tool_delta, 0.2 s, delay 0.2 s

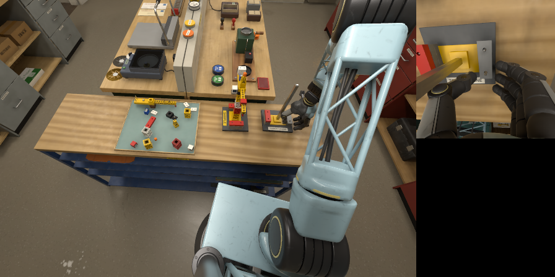R 464 824 567, -6 100 4, 98 7 -17, 39, tips 0 -32 176, 30 29 178, 0 31 178, -30 28 178. Base. Camera 1701, 0 87 49, 100 0 0

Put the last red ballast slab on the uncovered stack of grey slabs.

R498498428500500500498t500500500i500500501m500498500r500500500
